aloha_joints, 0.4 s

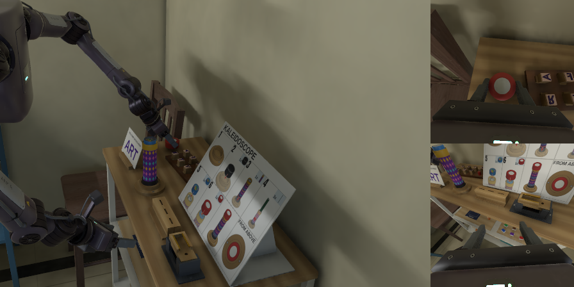R joints 42 90 -113 119 26 4 -127, 349 -270 92, 65 50 -57, 60 -80 0, 76. L joints 70 58 -115 83 -13 -25 -66, 586 374 36, 61 9 -79, 14 -99 0, 56. Torso joints 823. Base. Camera 321 -1209 818, 24 87 -44, 97 -24 6
[1.229, 1.016, -2.009, 1.457, -0.224, -0.431, -1.147, 0.51, 0.726, 1.570, -1.968, 2.071, 0.448, 0.074, -2.222, 0.69, 0.823, 0.000, 0.000, 0.000]

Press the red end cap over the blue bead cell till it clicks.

[1.387, 1.128, -2.009, 1.719, -0.376, -0.510, -1.137, 0.42, 0.726, 1.569, -1.968, 2.070, 0.449, 0.074, -2.222, 0.69, 0.823, 0.000, 0.000, 0.000]
